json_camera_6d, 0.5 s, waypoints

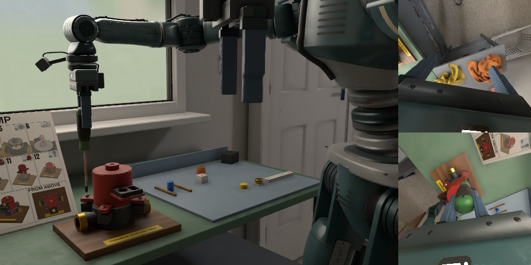R -265 -25 914, 0 99 17, -43 -15 89, 31. L 47 -53 465, 0 99 17, 13 17 -98, 110. Base. Camera 393, 0 -99 -17
{"right": {"position": [-0.265, -0.025, 0.914], "rotation": [-0.904, 0.072, -0.421, -0.428, -0.152, 0.891], "gripper": 0.031}, "left": {"position": [0.047, -0.053, 0.465], "rotation": [0.992, -0.024, 0.125, 0.127, 0.170, -0.977], "gripper": 0.110}, "base": [0.000, 0.000, 0.000]}

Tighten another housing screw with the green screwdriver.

{"right": {"position": [-0.264, -0.015, 0.914], "rotation": [-1.000, 0.000, -0.010, -0.010, -0.170, 0.985], "gripper": 0.022}, "left": {"position": [0.047, -0.053, 0.465], "rotation": [0.992, -0.024, 0.125, 0.127, 0.170, -0.977], "gripper": 0.110}, "base": [0.000, 0.000, 0.000]}
